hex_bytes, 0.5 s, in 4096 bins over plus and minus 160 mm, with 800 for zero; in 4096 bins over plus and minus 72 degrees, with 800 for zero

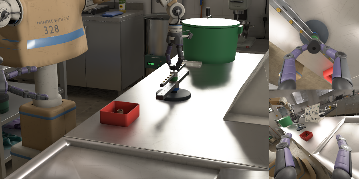R -288 362 1278, 89 14 44, 37 34 -86, 126, tips 0 -74 146, 0 74 147. L 166 451 1845, 0 100 0, 50 0 -87, 30, tips 0 23 145, 0 -24 146. Base. Camera 585, 0 29 96, 100 0 0

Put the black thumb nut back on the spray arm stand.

8008008008008008000008008008008008008007FA8018047FE7FFE57E05800800800800800800800800800
